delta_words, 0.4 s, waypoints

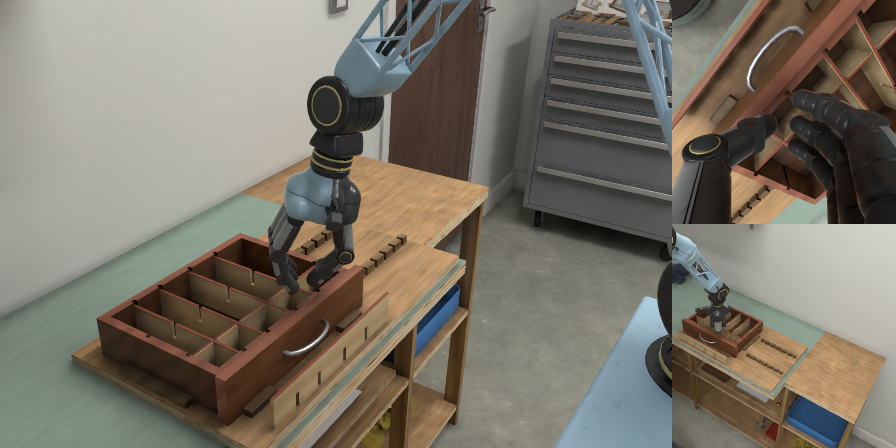R -44 558 928, -22 97 -3, -97 -22 -13, 13, tips 0 -20 176, 30 17 178, 0 17 178, -30 17 178. Base. Camera 700, 1 45 89, 100 -1 0

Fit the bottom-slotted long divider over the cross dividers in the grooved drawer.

R right 48 down 4 near 60 cw 28 tipleft 4 close 1t500500500i500499500m500500500r500499500 B500500500
